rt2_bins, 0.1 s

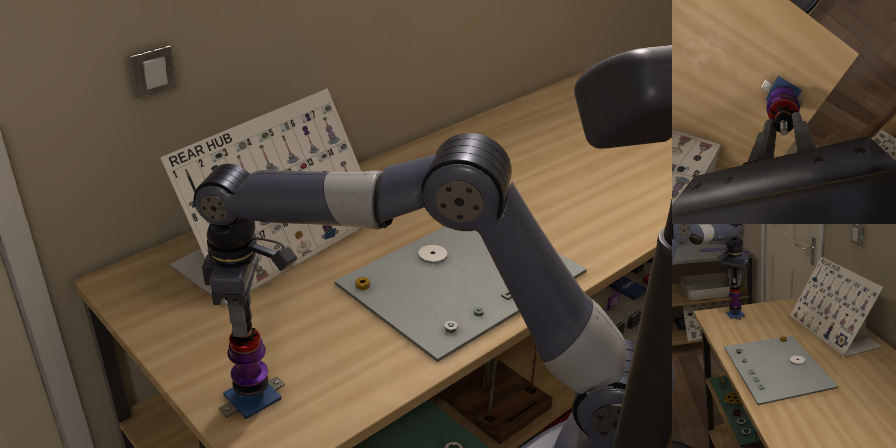R 509 318 162, -1 1 -100, -74 67 1, 26. Base. Camera -347 741 938, 69 -49 -54, -60 -80 -4

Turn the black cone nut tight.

0 128 128 128 128 128 128 171 128 128 128
